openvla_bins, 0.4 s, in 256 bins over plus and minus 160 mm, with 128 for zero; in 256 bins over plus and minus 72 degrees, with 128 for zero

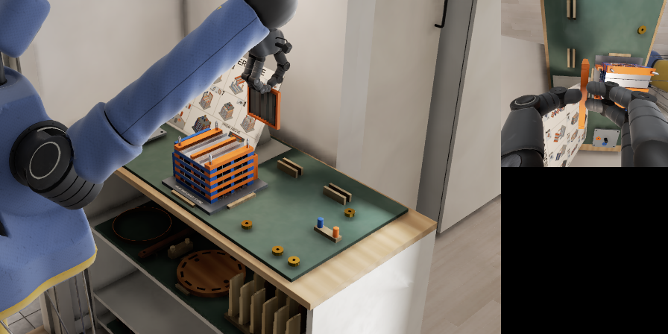R 46 -221 2187, 1 85 52, -75 35 -56, 5, tips 0 -15 159, 15 12 160, -15 12 160. Camera 1247, 0 -85 -52

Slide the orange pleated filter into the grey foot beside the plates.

81 163 147 129 128 128 0 128 128 128 128 128 128 128 128 128
